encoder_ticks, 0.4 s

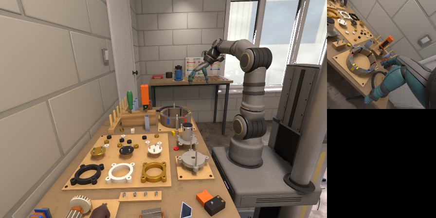R joints 81 -3 -2 88 37 90 -82, 205 -310 217, 0 0 -100, 100 2 0, 81, tips 13 -10 103, 20 89 104, 6 90 105. Torso joints 427. Base. Camera 418 614 383, -1 -94 -33, -100 2 -3
2971,2015,2027,3049,2466,3077,1110,81,13,-10,103,20,89,104,6,90,105,427,0,0,2048

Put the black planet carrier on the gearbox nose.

2887,1909,2108,3207,2476,2991,1137,81,13,-10,103,19,89,104,6,90,105,427,0,0,2048
